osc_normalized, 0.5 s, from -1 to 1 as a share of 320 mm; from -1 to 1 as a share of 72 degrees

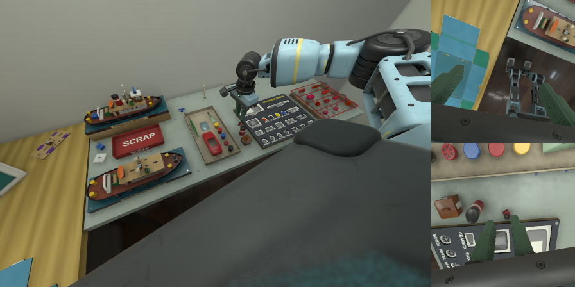R 508 -383 75, -1 0 -100, 100 0 -1, 23. L 399 297 402, 0 0 -100, 0 -100 0, 110. Base. Head -32 54. Camera 168 -39 517, 49 -31 -81, -54 -84 0

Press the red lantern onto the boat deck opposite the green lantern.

[0.006, -0.036, -0.083, -0.001, 0.000, 0.005, 0.58, 0.000, 0.000, 0.000, 0.000, 0.000, 0.000, -1.00, 0.000, 0.000, 0.000, 0.000, 0.000]
